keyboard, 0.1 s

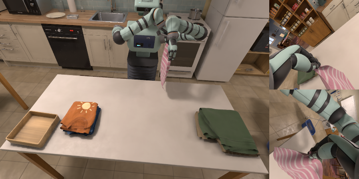R 242 448 942, -3 94 -34, 100 0 -8, 0, tips 11 37 105, 18 40 105, 3 41 107. L 225 448 733, 0 100 -4, -13 4 99, 0, tips 11 -39 103, 18 -38 104, 3 -38 106. Base. Camera 1610, 2 70 72, 100 -2 0

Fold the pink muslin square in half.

-
